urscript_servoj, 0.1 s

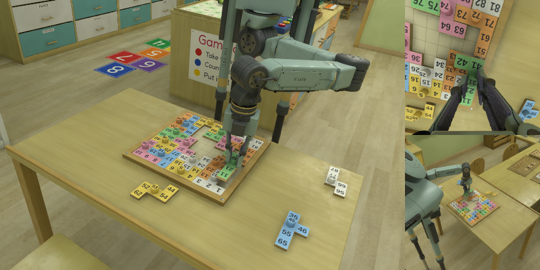R joints -63 92 82 109 85 97 129, 692 65 66, 0 0 -100, -7 100 0, 19. Torso joints 549. Base. Camera 1390 178 603, -79 -24 -56, -34 94 8
servoj([-1.0918, 1.6070, 1.4320, 1.9044, 1.4886, 1.6867, 2.2483])
rq_move(215)
set_torso([0.549])
set_base([0.000, 0.000, 0.0000])

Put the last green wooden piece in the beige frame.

servoj([-1.0953, 1.6053, 1.4359, 1.9020, 1.4925, 1.6862, 2.2617])
rq_move(228)
